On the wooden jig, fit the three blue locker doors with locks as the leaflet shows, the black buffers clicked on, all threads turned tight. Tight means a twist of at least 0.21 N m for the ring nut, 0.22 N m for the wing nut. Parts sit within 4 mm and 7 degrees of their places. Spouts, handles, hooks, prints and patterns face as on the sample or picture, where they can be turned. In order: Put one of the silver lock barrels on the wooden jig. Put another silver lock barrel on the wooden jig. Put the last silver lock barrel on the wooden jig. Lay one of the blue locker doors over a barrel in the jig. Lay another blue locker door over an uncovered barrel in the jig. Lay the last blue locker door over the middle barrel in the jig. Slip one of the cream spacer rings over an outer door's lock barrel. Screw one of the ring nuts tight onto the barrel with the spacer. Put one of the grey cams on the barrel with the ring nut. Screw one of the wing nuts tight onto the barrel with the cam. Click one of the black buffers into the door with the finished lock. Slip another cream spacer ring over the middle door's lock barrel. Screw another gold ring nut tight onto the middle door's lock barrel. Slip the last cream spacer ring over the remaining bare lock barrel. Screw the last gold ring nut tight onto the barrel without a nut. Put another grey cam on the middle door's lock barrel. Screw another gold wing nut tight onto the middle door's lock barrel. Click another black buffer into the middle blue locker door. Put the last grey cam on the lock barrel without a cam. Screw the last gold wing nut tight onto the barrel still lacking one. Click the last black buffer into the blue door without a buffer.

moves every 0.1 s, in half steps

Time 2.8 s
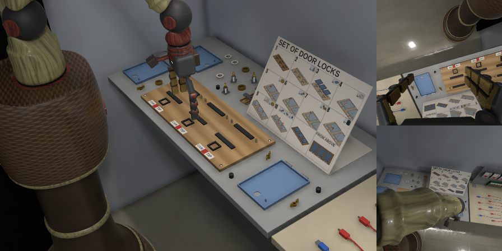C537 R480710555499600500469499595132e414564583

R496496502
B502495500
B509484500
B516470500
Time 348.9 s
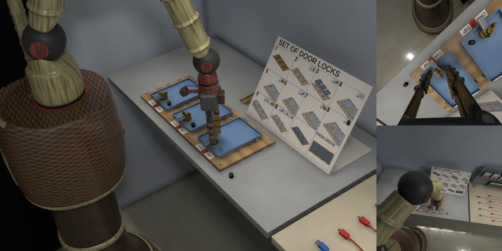C537 R495764589499600500501500600040e451599589

R498496500500384500500
R498496500500384500500
R498498500500384500500
R498498500500384498500
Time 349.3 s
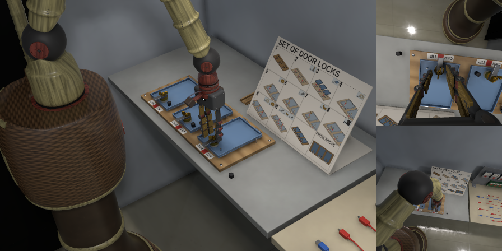C537 R495764589499600500426499567040e451599589

R498498500500384498500
R498496498500386500500
R498496498500386500500
R498496500500384500500
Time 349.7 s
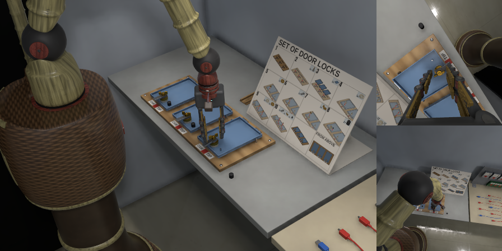C537 R495764589499600500400499491040e451599589

R498498500500384500500
R498496500500384500500
R498496500500384498467
R498496500500384498500
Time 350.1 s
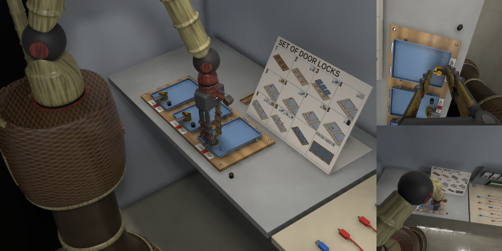C537 R495764589500600500440500420040e451599589

R496498500500392500460
R498498500500430500500
hold
hold
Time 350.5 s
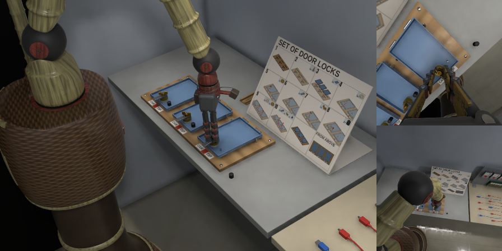C537 R495764589499600500478500402022e451599589

hold
hold
hold
hold
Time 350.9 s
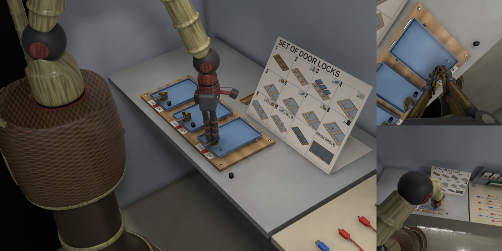C537 R495764589499600500478500402011e451600589

hold
hold
R498496500498508500500
R498496500498546500500
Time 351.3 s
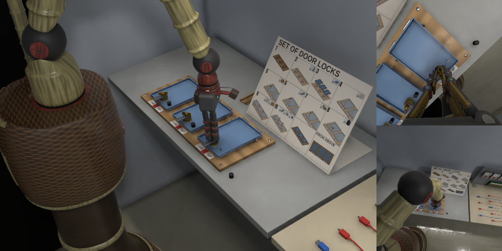C537 R495764589499600500476500403011e451600589

R498496500500588500500
R498496500500612500500
R498496500500616500500
R498496500500616500500
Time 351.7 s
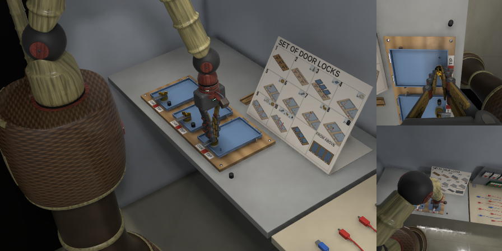C537 R495764589500600500413500452011e451600589

R498496498500616500500
R498496498500616500500
R498496498500616500500
R498496498500616500500
